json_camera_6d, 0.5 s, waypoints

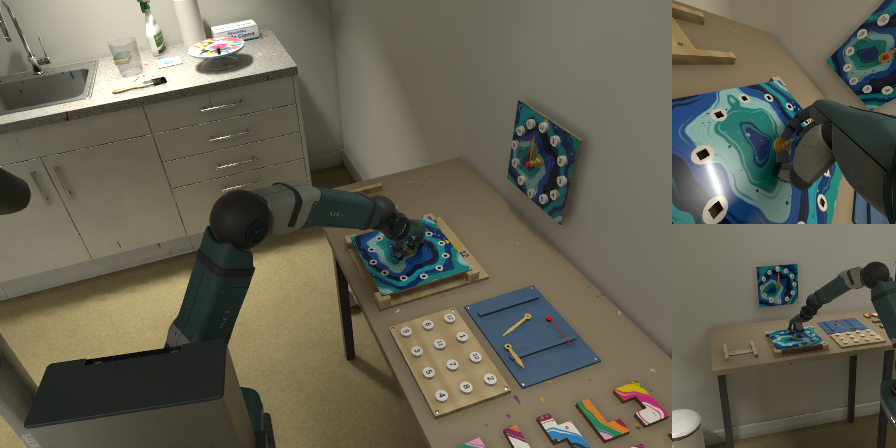R 183 75 1275, 5 75 66, 80 -42 43, 6, tips 13 32 106, 20 62 108, 7 45 64. Base. Camera 872, -9 -79 -61
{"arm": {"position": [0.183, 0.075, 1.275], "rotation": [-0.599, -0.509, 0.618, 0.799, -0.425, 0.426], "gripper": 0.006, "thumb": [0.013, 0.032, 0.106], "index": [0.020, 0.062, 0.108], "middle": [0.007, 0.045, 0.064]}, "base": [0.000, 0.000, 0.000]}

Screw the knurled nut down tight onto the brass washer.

{"arm": {"position": [0.183, 0.077, 1.276], "rotation": [-0.491, -0.631, 0.600, 0.871, -0.360, 0.335], "gripper": 0.000, "thumb": [0.021, 0.051, 0.095], "index": [0.022, 0.042, 0.096], "middle": [0.007, 0.046, 0.063]}, "base": [0.000, 0.000, 0.000]}
